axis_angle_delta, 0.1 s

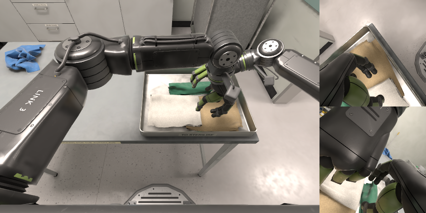R 484 -156 907, 1 42 -91, 0 91 42, 46, tips 15 16 125, 24 77 125, 6 77 125, -10 40 66, -21 39 60. L 378 -159 904, 0 40 -91, 0 91 40, 46, tips 15 -17 124, 24 -77 125, 7 -77 125, -10 -40 66, -22 -40 59. Base. Head 0 55. Camera 95 -3 1333, 57 0 -82, 0 -100 0

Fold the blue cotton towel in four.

right position: 0.0 -0.4 2.1; rotation: -1.00 0.00 0.01 3.1; gripper: 4.6; thumb: -0.1 0.0 -0.1; index: 0.0 0.0 0.0; middle: 0.0 0.1 0.0; ring: 0.0 0.0 0.0; little: 0.0 0.0 0.0
left position: 0.0 -0.4 2.1; rotation: -1.00 0.01 0.00 3.2; gripper: 4.5; thumb: 0.0 0.0 0.0; index: 0.0 0.0 0.0; middle: 0.0 0.0 0.0; ring: 0.0 0.0 0.0; little: 0.0 0.0 0.0
base: 0.0 0.0 0.0
